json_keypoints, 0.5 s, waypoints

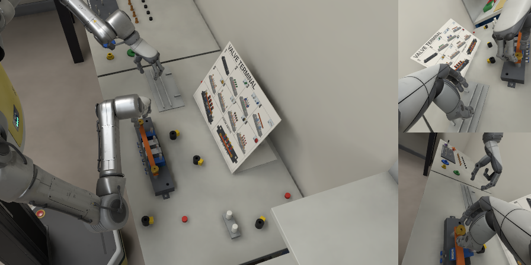R 476 110 102, -2 1 -100, 51 86 -1, 36, tips 14 24 134, 26 76 136, 7 76 136, -11 44 65. L 564 298 145, 0 0 -100, -77 64 0, 47, tips 13 -19 134, 26 -83 136, 7 -80 135, -11 -43 71. Base. Camera 380 -796 1221, 21 56 -80, 95 -32 2
{"right": {"points": [478.6, 109.2, 221.9, 461.6, 86.1, 102.1, 489.8, 134.0, 101.7], "thumb": [14.2, 24.3, 134.2], "index": [25.8, 75.7, 135.8], "middle": [6.7, 76.5, 135.6], "ring": [-11.0, 44.4, 65.0]}, "left": {"points": [563.3, 298.1, 265.3, 538.2, 319.3, 145.1, 589.3, 276.3, 145.4], "thumb": [13.4, -18.7, 133.8], "index": [25.6, -83.5, 135.7], "middle": [6.6, -79.9, 135.5], "ring": [-10.9, -43.2, 71.1]}, "base": [0.0, 0.0, 0.000]}

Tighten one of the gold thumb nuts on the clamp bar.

{"right": {"points": [476.0, 27.9, 255.3, 450.9, 15.6, 135.4, 498.2, 43.1, 135.2], "thumb": [14.6, 24.6, 134.2], "index": [25.8, 76.4, 135.8], "middle": [6.7, 77.2, 135.6], "ring": [-11.0, 43.4, 71.1]}, "left": {"points": [542.8, 255.7, 288.0, 532.6, 280.7, 168.0, 553.6, 230.9, 168.0], "thumb": [14.1, -24.5, 133.4], "index": [25.6, -76.4, 135.7], "middle": [6.6, -75.3, 135.0], "ring": [-11.0, -43.7, 70.6]}, "base": [-0.1, 0.0, 0.000]}
